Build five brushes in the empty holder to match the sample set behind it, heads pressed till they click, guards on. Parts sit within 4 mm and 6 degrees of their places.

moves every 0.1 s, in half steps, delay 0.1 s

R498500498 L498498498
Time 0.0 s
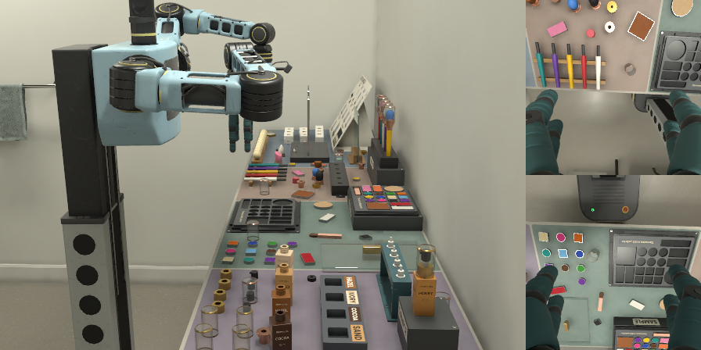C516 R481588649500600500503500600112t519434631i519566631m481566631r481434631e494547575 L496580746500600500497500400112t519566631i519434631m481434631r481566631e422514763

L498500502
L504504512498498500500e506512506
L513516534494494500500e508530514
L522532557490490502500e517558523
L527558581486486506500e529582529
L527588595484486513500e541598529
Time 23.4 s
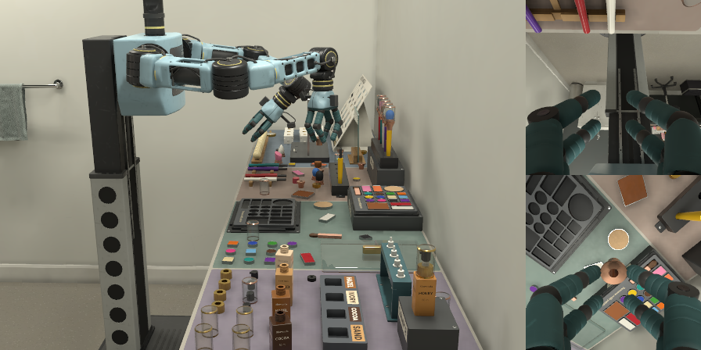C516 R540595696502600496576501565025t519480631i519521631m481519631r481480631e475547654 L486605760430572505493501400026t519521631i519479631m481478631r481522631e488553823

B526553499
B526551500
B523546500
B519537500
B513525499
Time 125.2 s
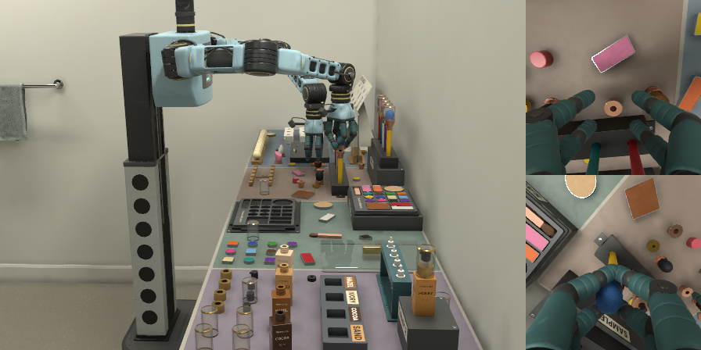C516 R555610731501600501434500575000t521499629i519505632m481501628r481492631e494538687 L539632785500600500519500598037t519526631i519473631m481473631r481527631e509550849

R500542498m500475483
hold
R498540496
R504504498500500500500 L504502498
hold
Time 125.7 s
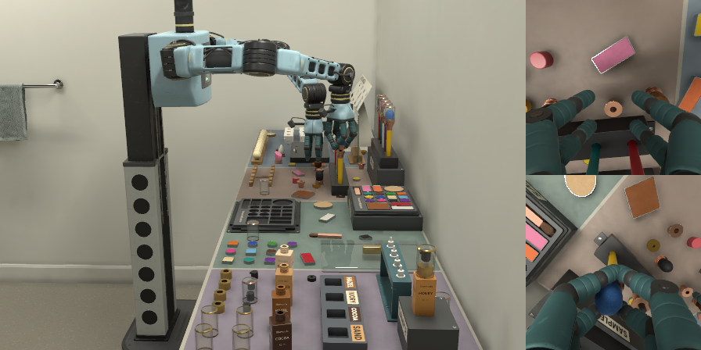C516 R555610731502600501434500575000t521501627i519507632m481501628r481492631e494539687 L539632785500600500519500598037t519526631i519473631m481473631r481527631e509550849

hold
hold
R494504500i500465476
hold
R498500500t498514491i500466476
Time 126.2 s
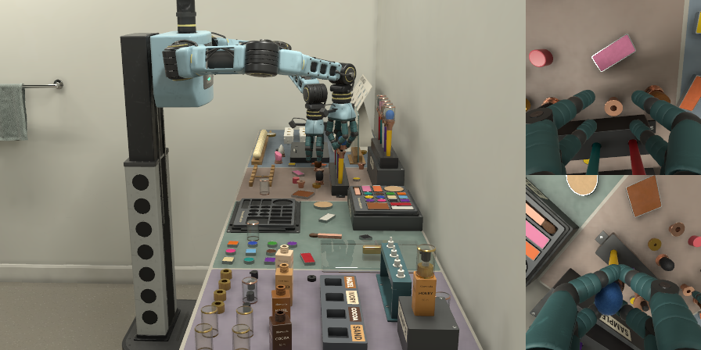C516 R556610731502600501434500575000t521501628i519508633m481501628r481492631e494539687 L539632784500600500519500598037t519526631i519473631m481473631r481527631e509550849

hold
Rt498515492i500465476
Rt498514492
hold
Rt498515491
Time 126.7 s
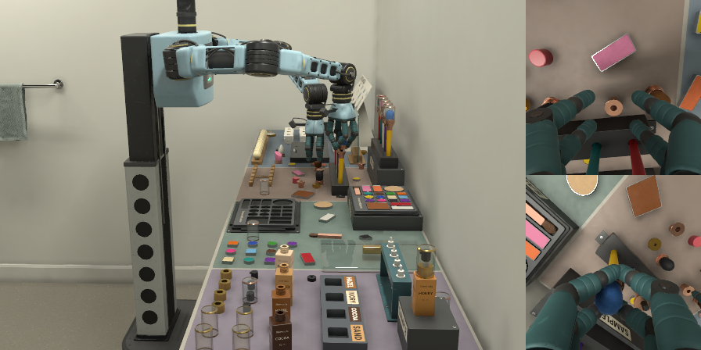C516 R556609731502600501434500575000t521501628i519508633m481501628r481492631e494538687 L540632784500600500519500598037t519526631i519473631m481473631r481527631e509550849

Rt498514492
R498502500
hold
hold
hold
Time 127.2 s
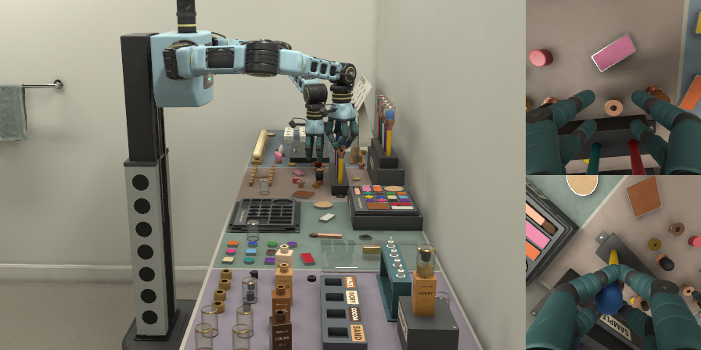C516 R556609731502600501434500575000t521501628i519508633m481501628r481492631e494538687 L540632784500600500519500598037t519526631i519473631m481473631r481527631e509550849

hold
hold
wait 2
R494512498500500502500
R492518499498500504500t498515491
R492520499
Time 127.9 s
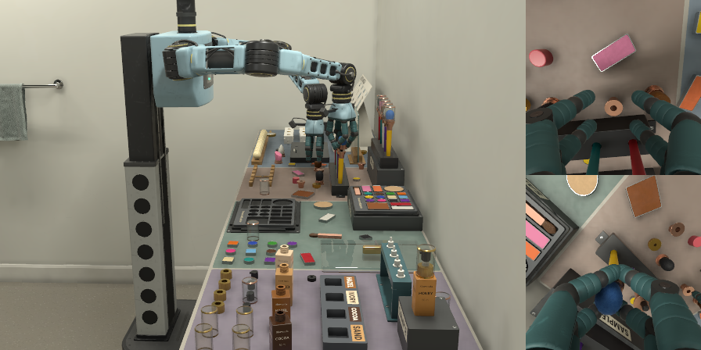C516 R556610731501600501434500575000t521501628i519508633m481501628r481492631e494538687 L539632784500600500519500598037t519526631i519473631m481473631r481527631e509550849

hold
hold
hold
R498522494510500501500
R498524494518500503500t498514492
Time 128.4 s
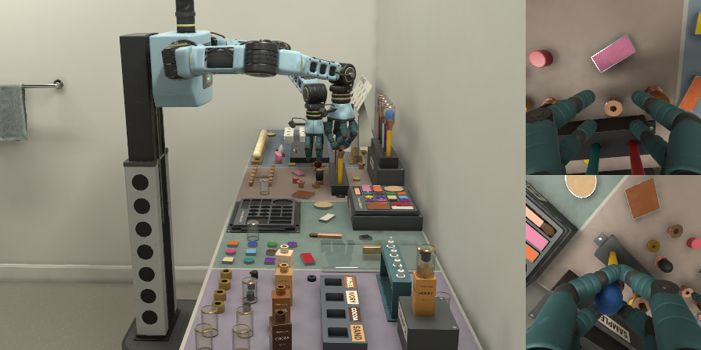C516 R555610731501600501434500575000t521501627i519509633m481501628r481492631e494539687 L539632784500600500519500598037t519526631i519473631m481473631r481527631e509550849

R498526494509500513500
R500526498490500521500
R498524504473500512500m500476484
R496524506469500494500e514486531
R494524500486500477500
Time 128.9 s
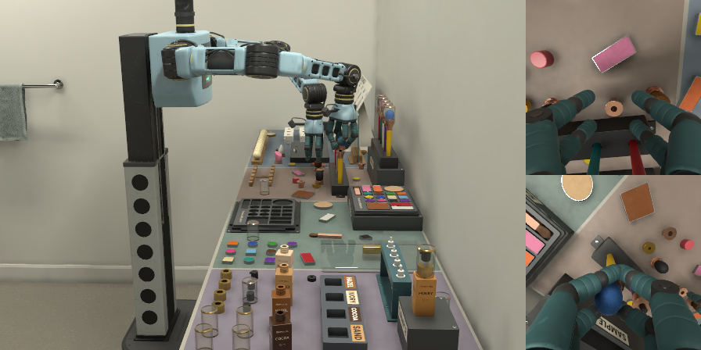C516 R556610731494600501434495575000t521502627i519509633m481500628r481491631e496540690 L539632784500600500519500598037t519526631i519473631m481473631r481527631e509550849

R492524495506500471500
R491524491513500489500
R497524492511500509500
R502530498505500518500
R502534502
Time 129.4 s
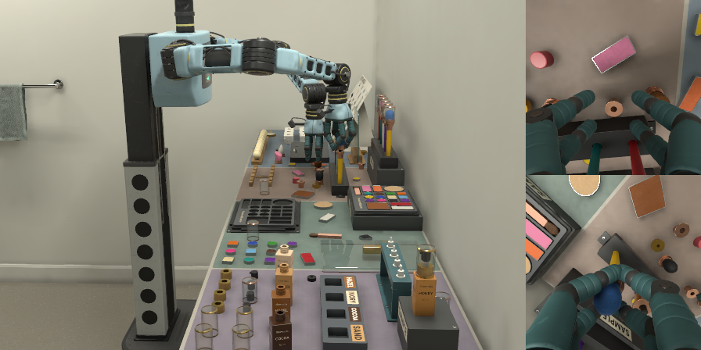C516 R555610730505600499434504575000t521502627i519509633m481500627r481491631e493538686 L539632784500600500519500598037t519526631i519473631m481473631r481527631e509550849

R498538500
R496542496
hold
Rm500478486
R506504498500500500500
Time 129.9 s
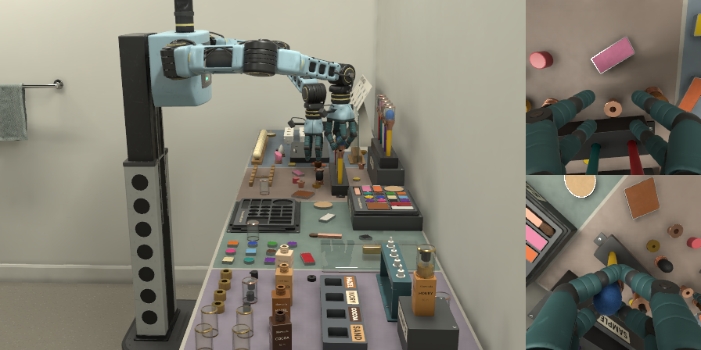C516 R555610731501600501434500575000t521502627i519509633m481499626r481491631e494539688 L539632785500600499519500598037t519526631i519473631m481473631r481527631e509550849

hold
hold
hold
hold
Rr500533479
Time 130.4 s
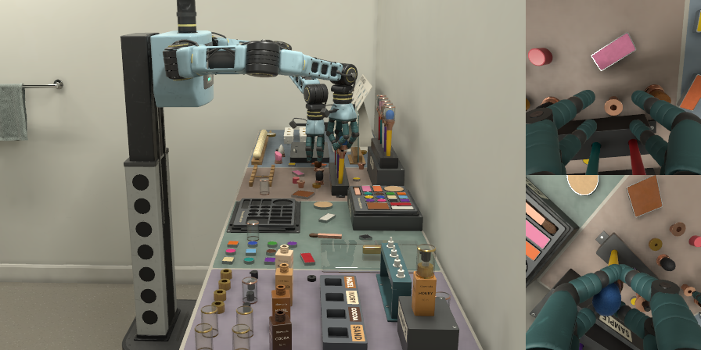C516 R557610731501600501434500575000t521502627i519509633m481498627r481490632e494539687 L540632784499600500519500598037t519526631i519473631m481473631r481527631e509550849

hold
hold
hold
hold
R494514498500500502500
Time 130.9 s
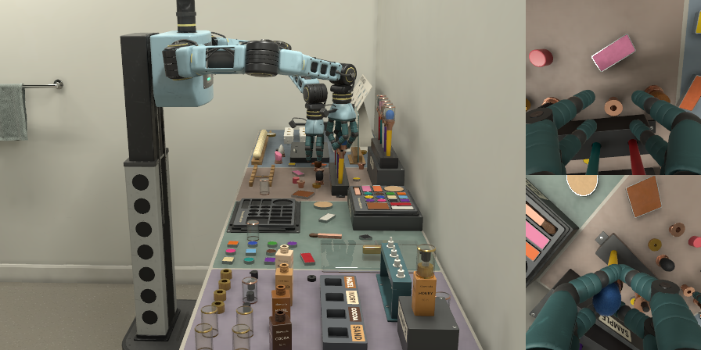C516 R556610731501600501434500575000t521502627i519509633m481498627r481490632e494539687 L539632784500600500519500598037t519526631i519473631m481473631r481527631e509550849

R490520497498500504500
hold
R494520498
R498520498
hold
